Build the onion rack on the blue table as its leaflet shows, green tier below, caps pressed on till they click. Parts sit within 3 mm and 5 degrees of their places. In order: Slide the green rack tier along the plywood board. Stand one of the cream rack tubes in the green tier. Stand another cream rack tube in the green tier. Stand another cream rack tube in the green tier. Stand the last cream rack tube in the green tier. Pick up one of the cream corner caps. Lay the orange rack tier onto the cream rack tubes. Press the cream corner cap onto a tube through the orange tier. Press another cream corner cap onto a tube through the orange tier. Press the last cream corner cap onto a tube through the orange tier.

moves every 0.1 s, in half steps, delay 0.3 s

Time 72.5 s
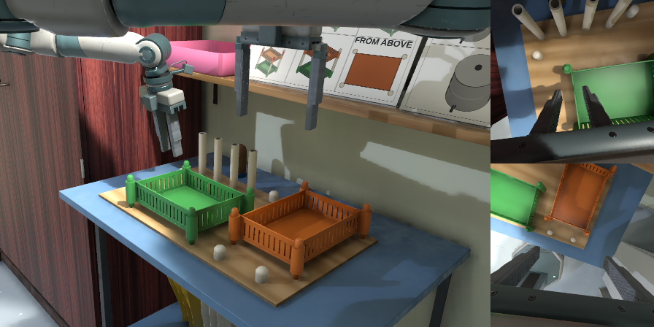C520 R514549446500600500584500445128e546492368 L456595537516597516571500429042e360523533

L555494561533498466500
L555496561533498466500
L554498560534498469500e506540485
L549500555530498471500
L540498543524498477500
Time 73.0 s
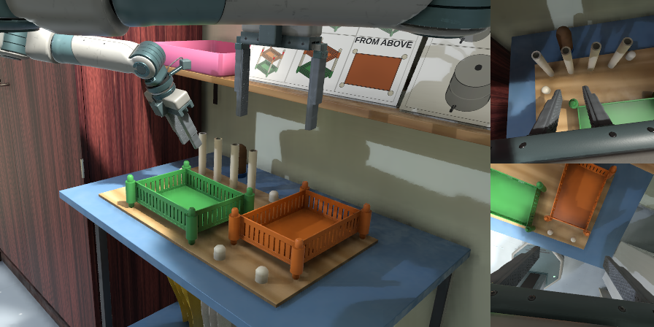C520 R514549446500600500584500445128e546492368 L467593550537584538572500430042e358526533

L526500528517500482500
L514498515510500490500
L503498506
hold
hold
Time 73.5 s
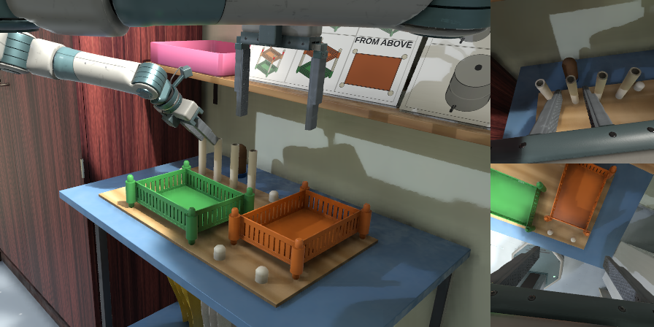C520 R514549446500600500584500445128e546492368 L478593560551567554573500431042e359533530

hold
L505508507
L514518517
L527534529
L534542537
L533542539e547512483
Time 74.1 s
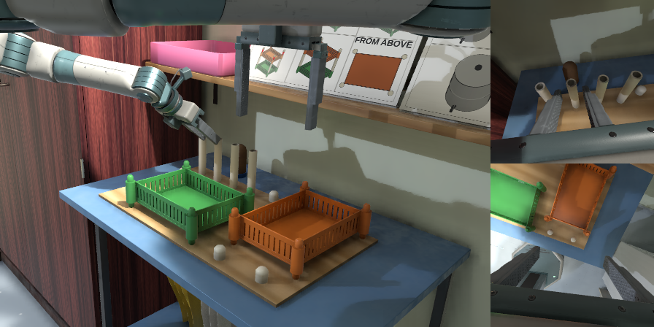C520 R514549446500600500584500445128e546492368 L479594562552565555573500431042e359535529

L528536532e539508483
L519526524e533508486
L512518516e527508488
L507510508501500498500e518506492
L503504504
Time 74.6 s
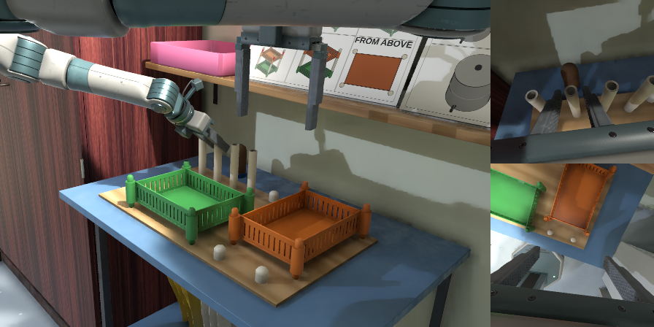C520 R514549446500600500584500445128e546492368 L486602569552565555573500431042e367537526

hold
L497498501500500500460
L496498500500500500460
L497498498500500500469
hold
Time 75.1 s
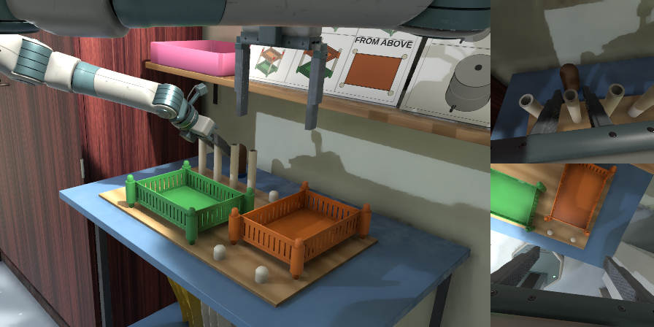C520 R514549446500600500584500445128e546492368 L488605571553564556573500431042e370538525

hold
hold
L497484501
L497468501
L496450500
L489440491
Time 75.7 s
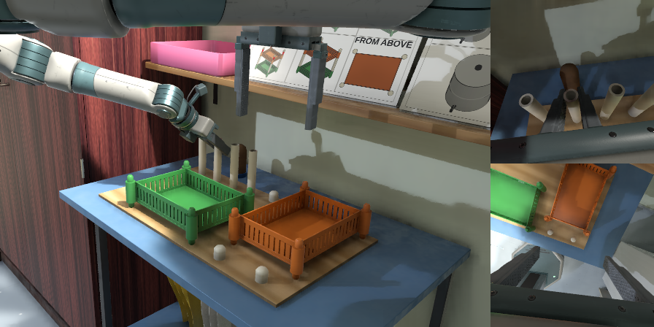C520 R514549446500600500584500445128e546492368 L488605571553564556573500431022e370538525

L470436476
L448436457e450474524
L431436443e435476526
L424434432e432476524
L426438428e438478520
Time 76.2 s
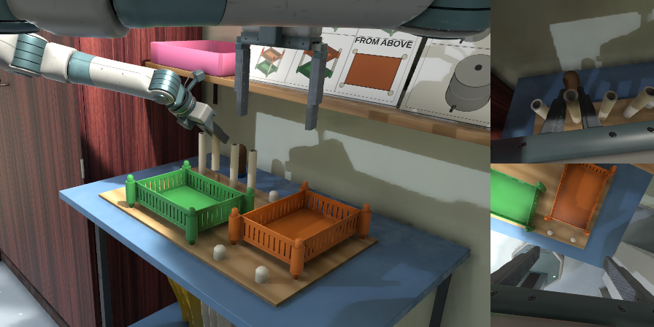C520 R514549446500600500584500445128e546492368 L485594569553564556573500431022e367534527

L434444431
L447464443
L461482455
L476494473
hold
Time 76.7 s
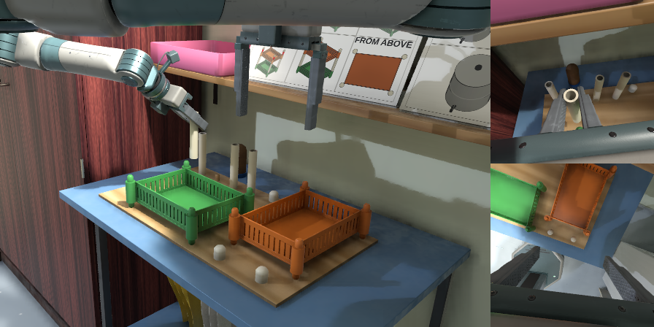C520 R513549446500600500584500445128e546492368 L471581555553564556572500431022e353529532

L495498497
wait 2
L498506499
L498512499
L499522497
L498526499
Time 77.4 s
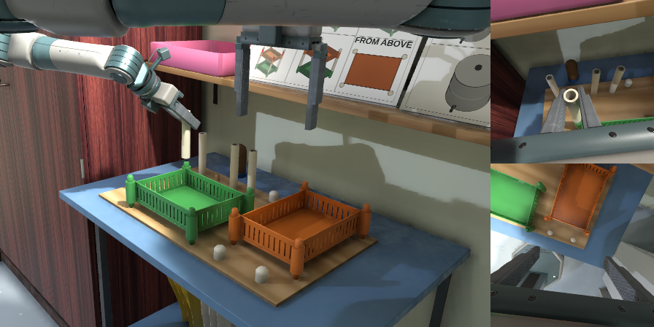C520 R514549446500600500584500445128e546492368 L467580551553564556573500431022e349530533

L498528499
L498524499
L497516498e504504497
hold
hold
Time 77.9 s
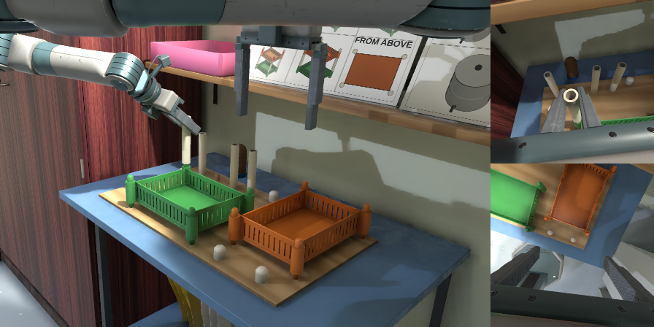C520 R514549446500600500584500445128e546492368 L467585551553564556573500431022e349533532

hold
L498500499500500500523
hold
hold
hold
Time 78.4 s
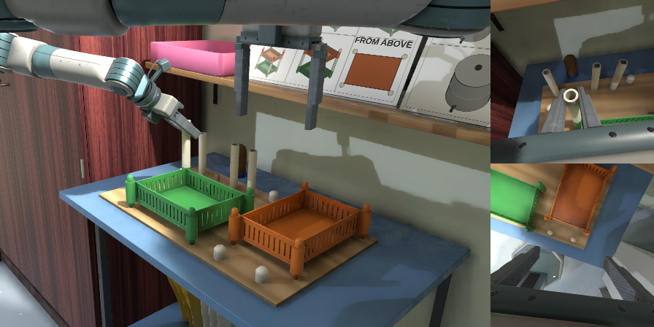C520 R514549446500600500584500445128e546492368 L467587550553564556573500431022e349533532

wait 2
L489486491
L479474481
L464458466
L452448459
L441442469500504500500
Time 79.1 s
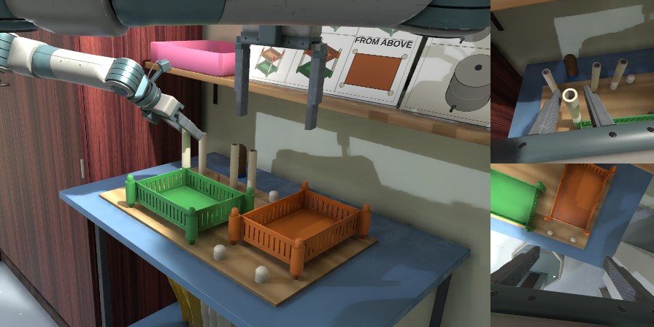C520 R514549446500600500584500445128e546492368 L467587550553564556573500431045e349533532

L434446491500510500500e431458516
L434460523499516502500
L443476548499522502500
L469504572497526501500
L495528587497528501500
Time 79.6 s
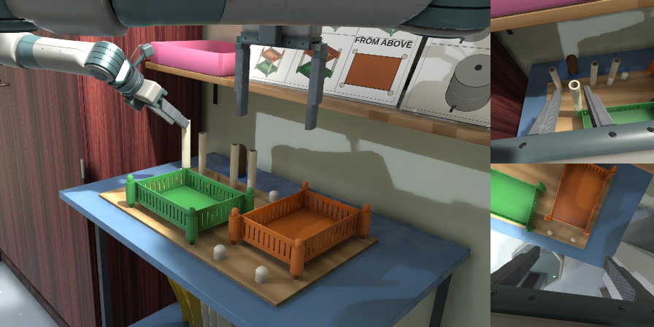C520 R514549446500600500584500445128e546492368 L457577544554564555571500430045e340529534

L523552593497526501500e494486503
L544564593500526500497e528494504
L558570588501522498500e555504504
L561568580502520497500e568508501
L551554561502514497500
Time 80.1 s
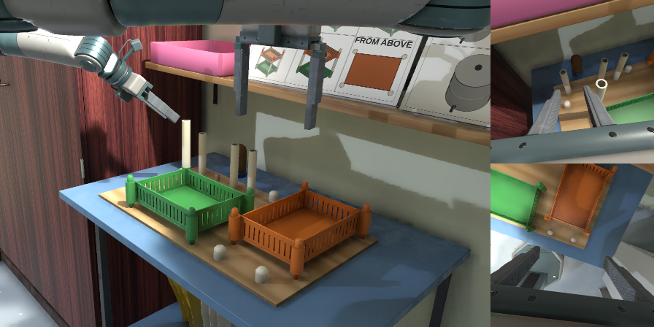C520 R513549446500600500584500445128e546492368 L452579559562565543557500418045e326522535

L536538543503510499500
L518520521
L507508508
L503500499501500498500
L499498497
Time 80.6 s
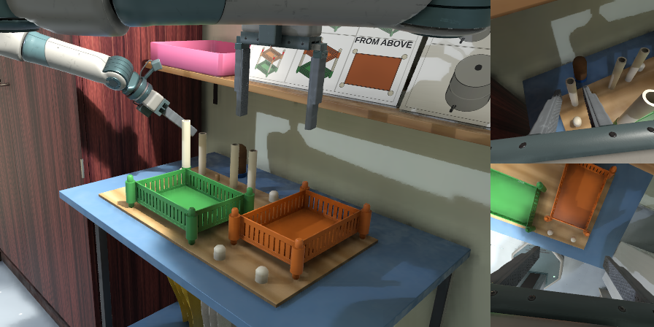C520 R514549446500600500584500445128e546492368 L463592575568564535546500411042e338522536

hold
hold
L508510502
L519520506
L538536514
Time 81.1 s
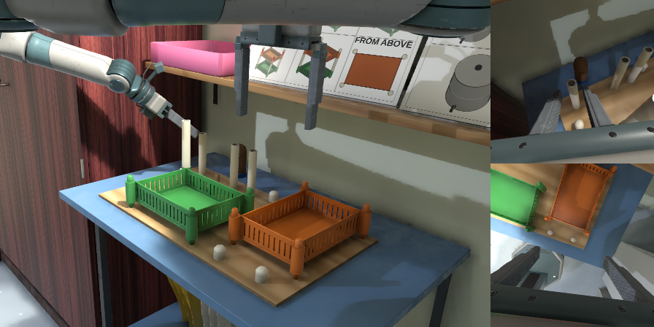C520 R513549446500600500584500445128e546492368 L465593576569564534545500411042e339523536

L547544522
L548542520
L539534517
L527524513
L519516511
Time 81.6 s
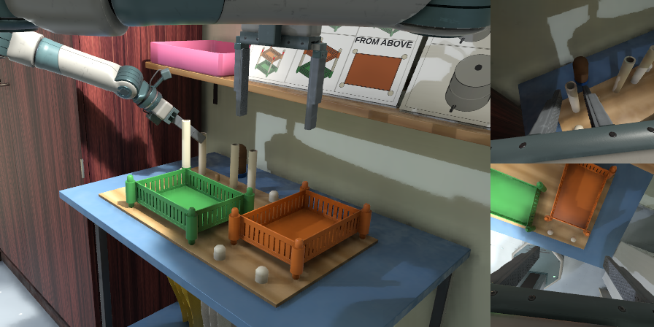C520 R513549446500600500584500445128e546492368 L470599578569564534545500410042e346525534

L510508506
hold
hold
L497498498500500500460
L497498498500500500460
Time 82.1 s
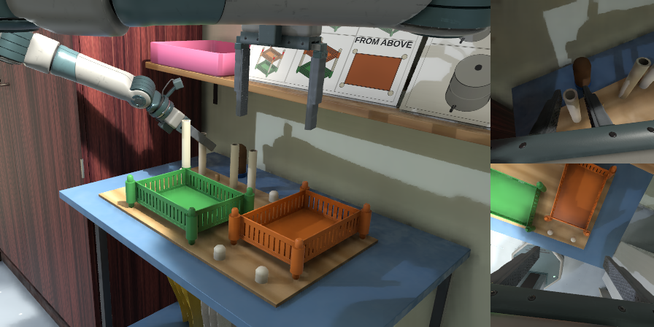C520 R513549446500600500584500445128e546492368 L477604582569564534545500411042e356527533

L497498498500500500469
hold
hold
hold
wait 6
L497484496
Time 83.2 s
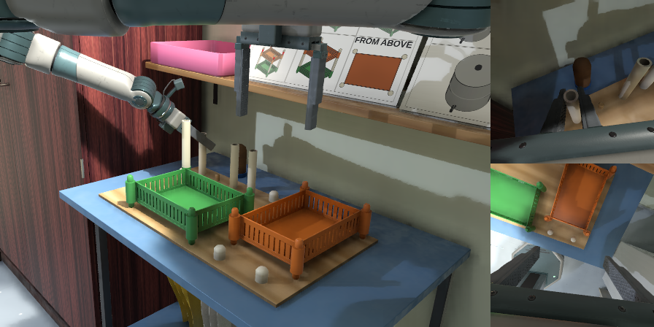C520 R514549446500600500584500445128e546492368 L477605582569564534545500411022e356528532

L496470495
L494454494
L490448490e486464513
L473450471500502500500e464470514
L450452451
L428458432500504500500
L415462418498506499500
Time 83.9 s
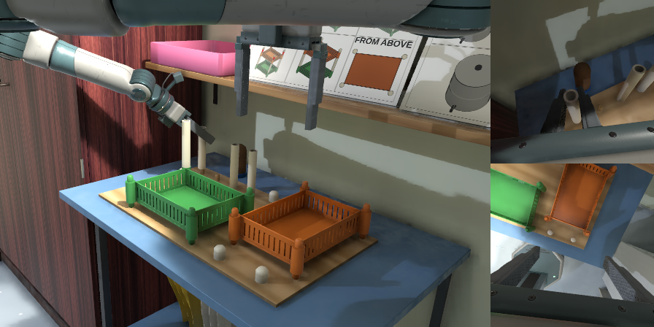C520 R514549446500600500584500445128e546492368 L476599581569564535545500411022e354524534

L414466408498508499500
L414470404
L420470398500508500500e410496493
L426470394500508500500e420494492
L434468389500510500500e431492491
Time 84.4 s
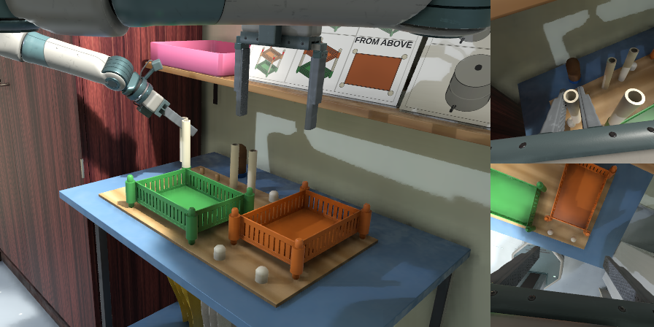C520 R513549446500600500584500445128e546492368 L463590567569564533543500410022e334522536

L441468384498510499500
L450468380498512499500
L454474378498512499500
L458484378500512500500e469510490
L460494383500512500500e476514489
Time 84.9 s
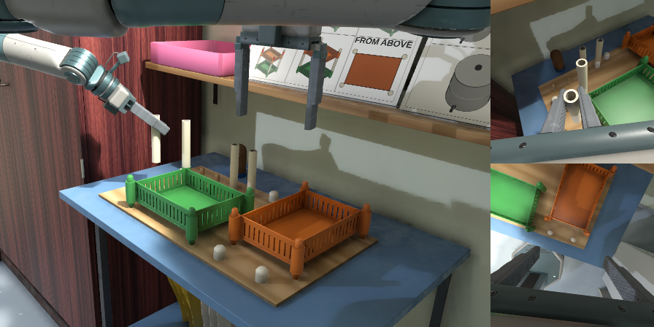C520 R513549446500600500584500445128e546492368 L447583545571564529538500407022e317522533

L470498407
L477502434498506499500
L488502464500504500500
hold
hold
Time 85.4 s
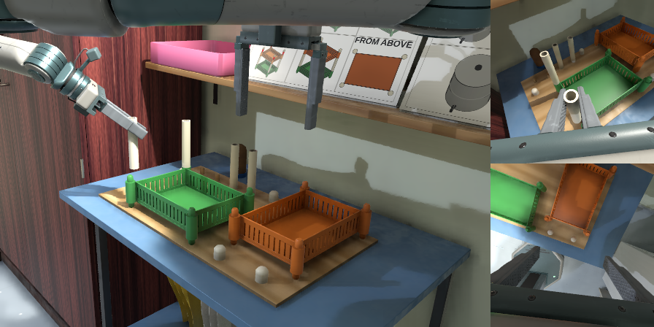C520 R513549446500600500584500445128e546492368 L439580521574564523530500405022e309525531

hold
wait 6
L500504500
L502510501
L502520501
L500526500
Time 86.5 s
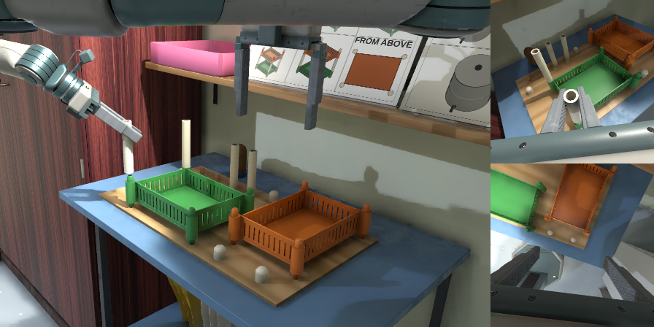C520 R513549446500600500584500445128e546492368 L437580516574564522528500404022e309526530

L498528499
L498526499
L498516499
hold
hold
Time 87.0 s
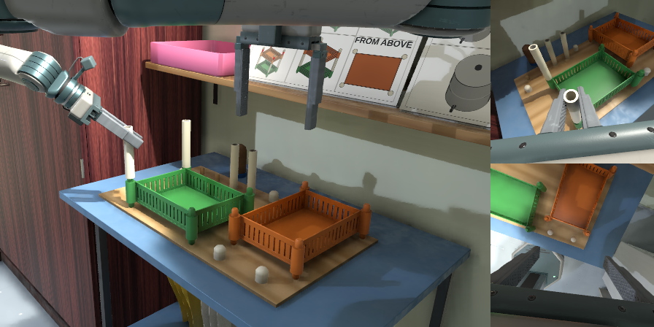C520 R513549446500600500584500445128e546492368 L438585517574564522528500404022e309529529

L499502497500500500523
hold
hold
hold
hold
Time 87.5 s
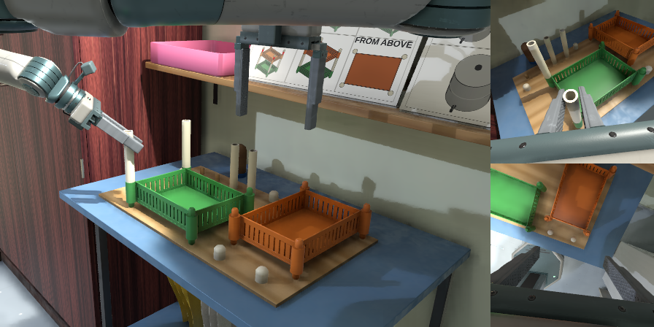C520 R513549446500600500584500445128e546492368 L438587517574564522528500404042e309530529

hold
L498498499
R500498496 L492492498
R501496489501502498500 L481482494
R507494479504504497500 L465468489
R512492466505506496500 L449456485
R515492460506506497500 L452446484500498500500e460462498
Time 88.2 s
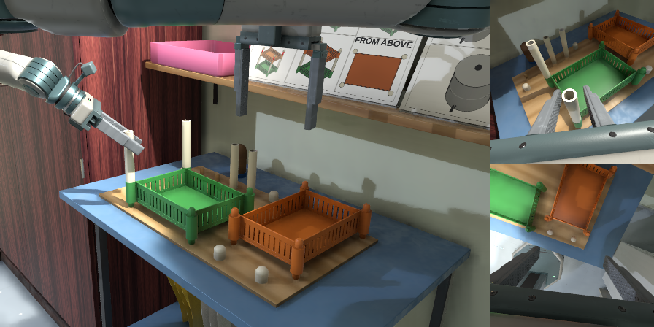C520 R513549446500600500584500445128e546492368 L438587517574564522528500404045e309530529

R513494464 L467444489500496500500e477464503
R508496477504504497500 L499448497500490500500e515476513
R504498489 L534456510500484500500
L568472522500478500500
L594492532499472502500
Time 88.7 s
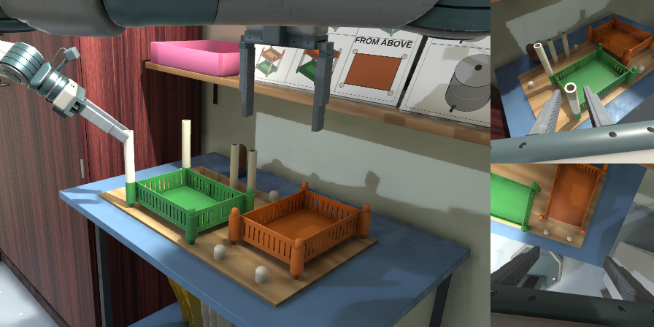C520 R516548440502600503582500442128e546492359 L429578514574564523529500404045e301524528

L610512537500470500500
L615526540500468500500e652544507
L614536541500468500497
L611540547502468501500
L609542552502468501500
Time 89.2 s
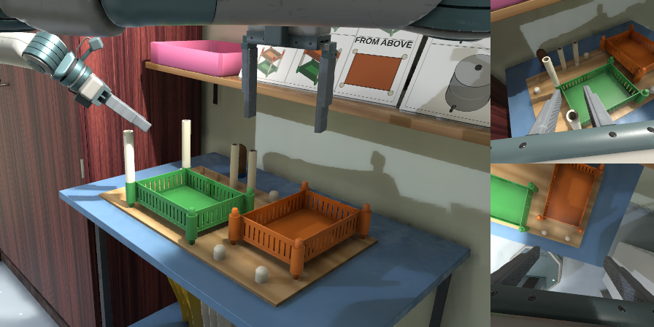C520 R517548439503600504581500441128e545492358 L444574519569564534544500410045e321527533

L606544557501468498500e629538471
L602544564501466498500
L597542568501466498500
L591540572503466499500
L582538571501468498500e609516458
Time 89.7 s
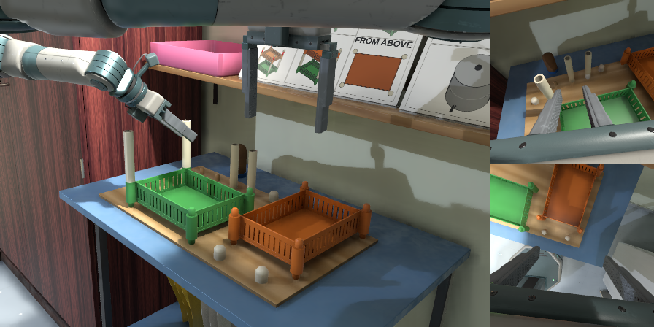C520 R517548439503600504581500441128e545492358 L468583530559565549564500423042e351537530

L567532561500474500500
L547520547501480498500
L527512529
hold
L499502506500498500500
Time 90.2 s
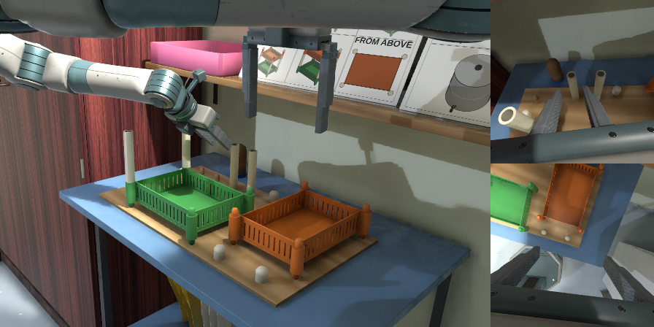C520 R517548439503600504581500441128e545492358 L488592545545565561580500441042e375541522

hold
L497498501
hold
hold
hold
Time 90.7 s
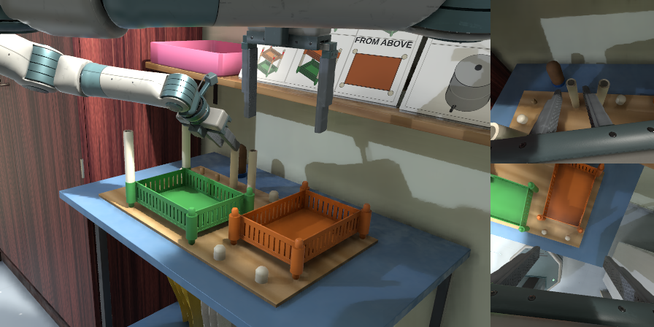C520 R517548439503600504581500441128e545492358 L492594548542564564584500445042e380541519

R496496500
R494496499
hold
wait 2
L502508505
L507518516
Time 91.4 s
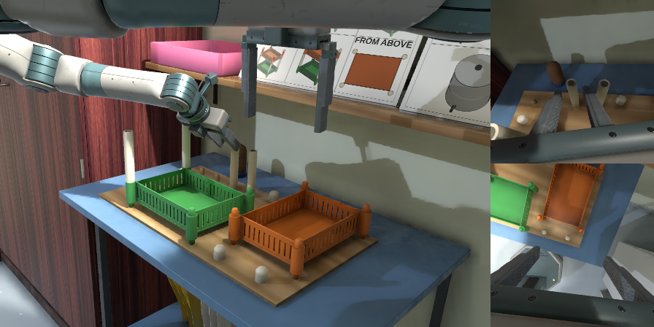C520 R517548439503600504581500441128e545492358 L492593548542564564584500445042e380541519

L517534530
L525542541
L525540541
L520532534e528502483
L514522524e526498487
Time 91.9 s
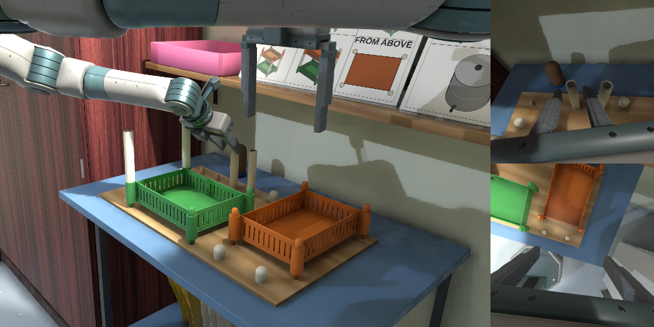C520 R517548439503600504581500441128e545492358 L494597552542565564584500445042e381542518

L510516519
L505508512
hold
hold
L498498499501500498460
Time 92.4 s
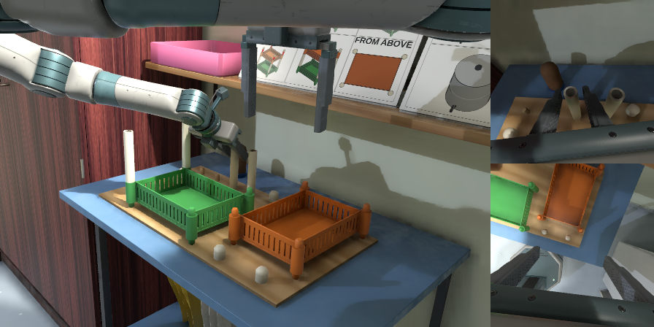C520 R517548439503600504581500441128e545492358 L498604558542565564584500445042e386543515

L498498499500500500460
L497498498500500500466
hold
hold
hold
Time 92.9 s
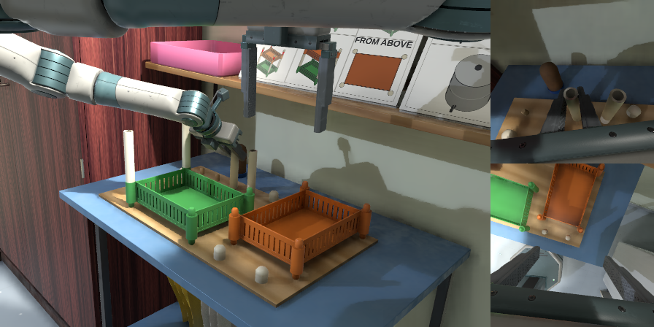C520 R517548439503600504581500441128e545492358 L499605559542564564584500445022e387543514

hold
L497484501
L498468499
L497452496
L498442487
L496438463
L496438434500502500500e501482510
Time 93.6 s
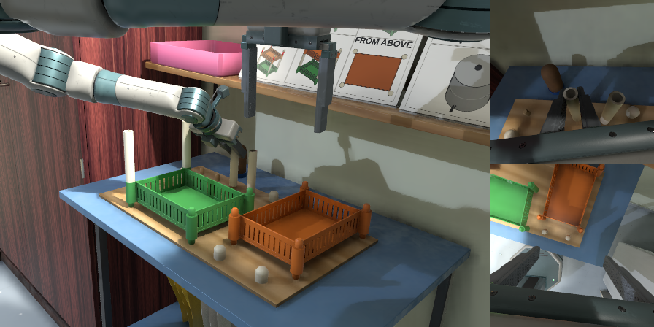C520 R517548439503600504581500441128e545492358 L499602559542564564584500445022e386543515

L496442406e505488503
L499448392500504500500e514492496
L508454383500506500500e526496487
L517458379500508500500e536496481
L530462377500512500500e544496474
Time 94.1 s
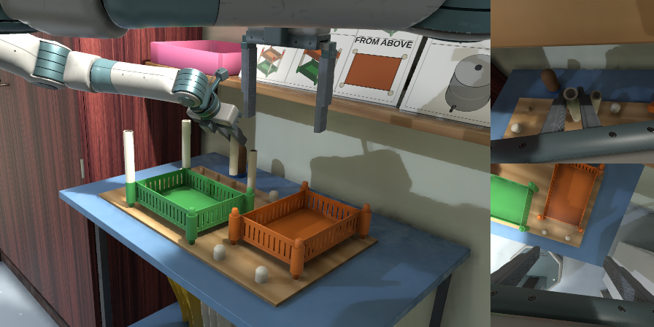C520 R517548439503600504581500441128e545492358 L498589547543564563583500444022e385539518

L538468379500514500500e549496470
L541476383500516500500e551498467
L538484391500518500500
L530490414500514500500
L520496440500512500500
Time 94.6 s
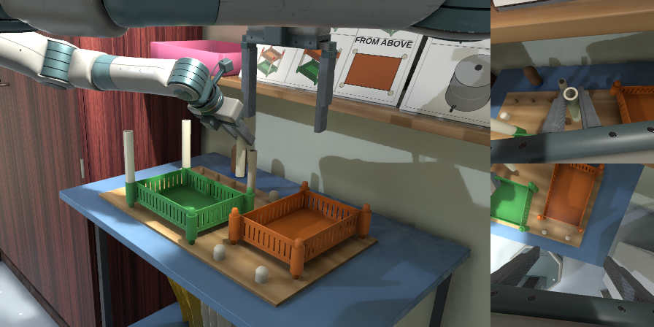C520 R517548439503600504581500441128e545492358 L504581522548564560578500438022e392538514

L509500468
hold
L498498495
hold
hold
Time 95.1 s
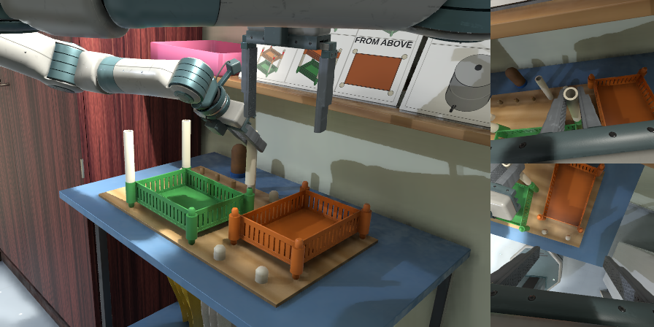C520 R517548439503600504581500441128e546492358 L510580507553564556573500431022e399539509

hold
L498504499
L497512498
L497522498
L497526498
L497526498
L497522498
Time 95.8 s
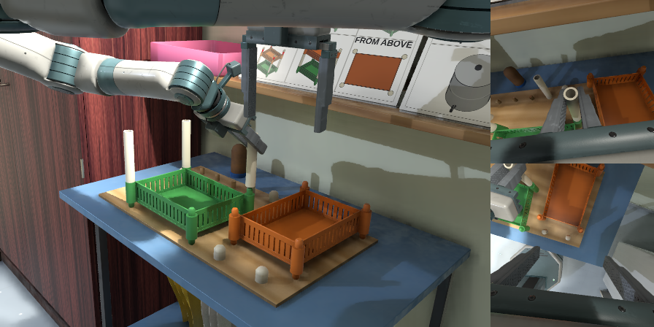C520 R517548439503600504581500441128e545492358 L510582506553564555572500431022e399539508

L497514501
L497506501
hold
hold
L497500501500500500523
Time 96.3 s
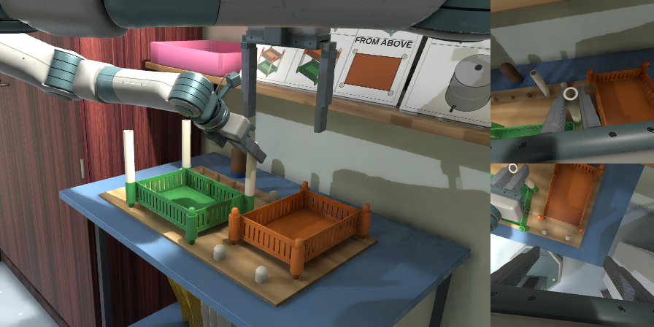C520 R517548439503600504581500441128e545492358 L510587506553564555572500431022e398542507

hold
hold
hold
L497496498
Le504494500
hold
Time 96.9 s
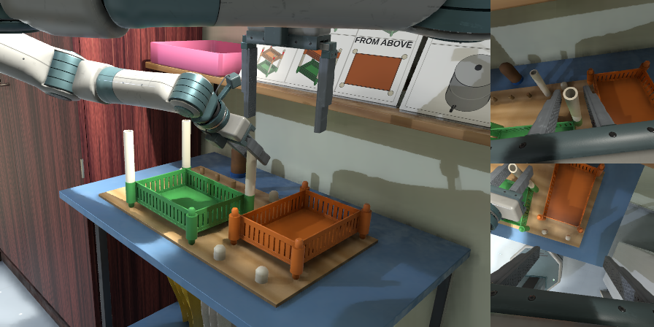C520 R517548439503600504581500441128e546492358 L510587506553564555572500431045e398543507

hold
hold
L489488491
L479476481
L464460466
L452450459e493488512
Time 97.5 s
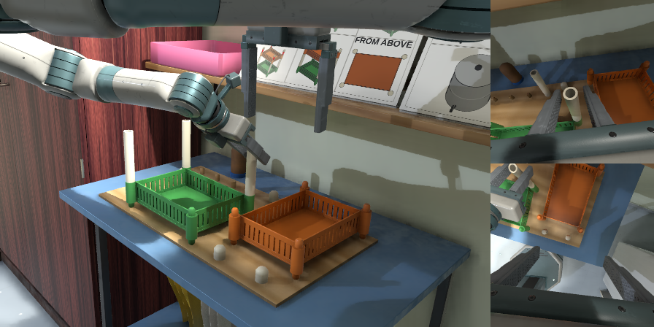C520 R517548439503600504581500441128e546492358 L510587506553564555572500431045e398542507

L440450468
L431460489500500500500
L427482519500502500500
L435500546e434498543
L460522576e437498538
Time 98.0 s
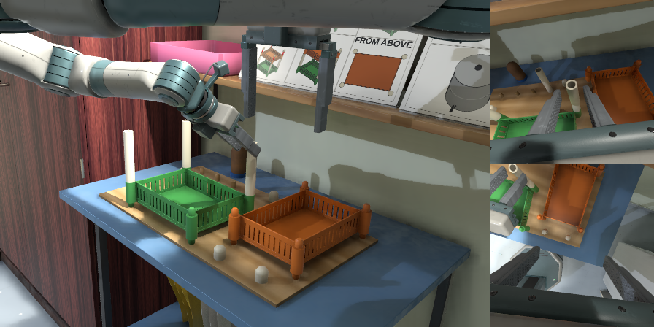C520 R517548439503600504581500441128e545492358 L503579500553564555572500431045e396541510

L488536594501500498500e451496530
L516546606
L535550609501498498497
L545550608500498500500
L546548602e518498492
